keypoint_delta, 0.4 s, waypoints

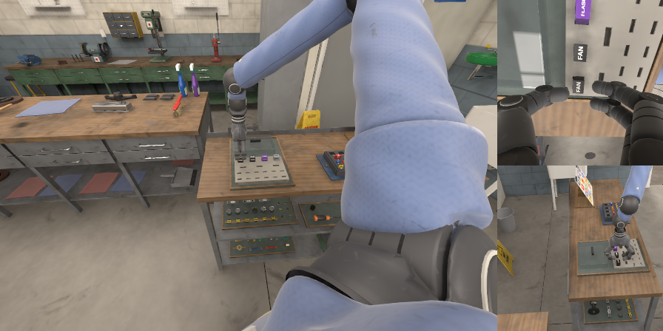R -42 538 717, 1 100 -4, 8 -4 -100, 34, tips 0 -29 159, 15 28 160, -15 27 160. Base. Head -37 40. Camera 611, 0 65 76, 100 0 0

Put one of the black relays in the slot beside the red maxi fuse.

R498514500498501505499501497t500499500i500500500m500500500 B500500500 E501500
